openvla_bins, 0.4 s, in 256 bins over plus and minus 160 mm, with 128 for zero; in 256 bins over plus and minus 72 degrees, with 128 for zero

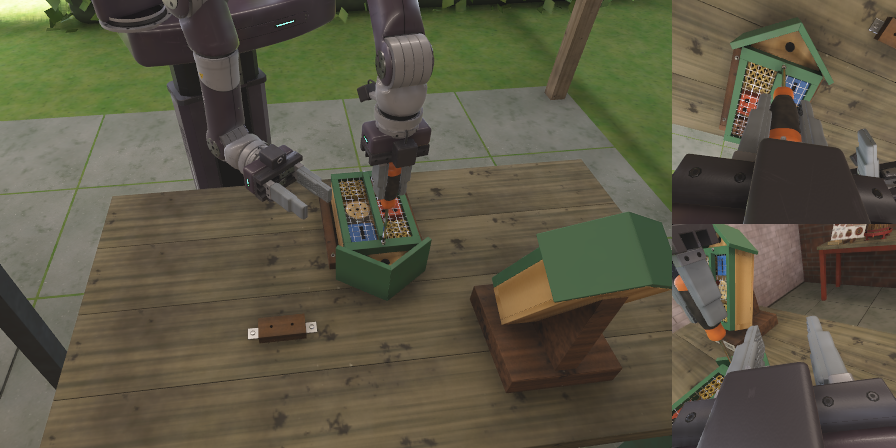R -38 -38 799, 72 53 -45, -69 51 -51, 46. L 89 -62 809, -1 69 72, -95 21 -21, 27. Base. Camera 763, 0 -70 -71

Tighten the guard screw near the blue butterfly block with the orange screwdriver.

128 128 128 128 128 128 124 127 127 129 127 185 187 47 128 128 128
